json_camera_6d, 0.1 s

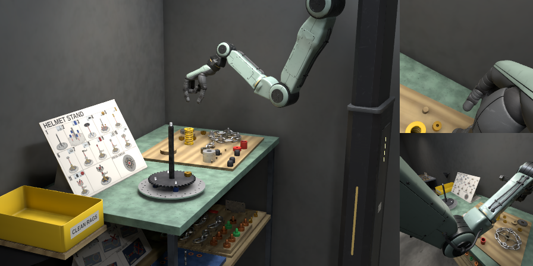R -28 -152 2596, -11 99 13, -91 -15 40, 19, tips 19 30 149, 20 83 150, 8 52 89, -13 48 80. Camera 763, 0 -96 -27
{"arm": {"position": [-0.028, -0.152, 2.596], "rotation": [-0.411, 0.078, -0.908, -0.905, -0.153, 0.396], "gripper": 0.019, "thumb": [0.019, 0.030, 0.149], "index": [0.020, 0.083, 0.150], "middle": [0.008, 0.052, 0.089], "ring": [-0.013, 0.048, 0.080]}}

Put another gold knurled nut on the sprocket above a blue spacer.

{"arm": {"position": [-0.028, -0.136, 2.599], "rotation": [-0.411, 0.078, -0.908, -0.905, -0.153, 0.397], "gripper": 0.018, "thumb": [0.019, 0.030, 0.149], "index": [0.020, 0.082, 0.150], "middle": [0.008, 0.053, 0.089], "ring": [-0.013, 0.048, 0.080]}}
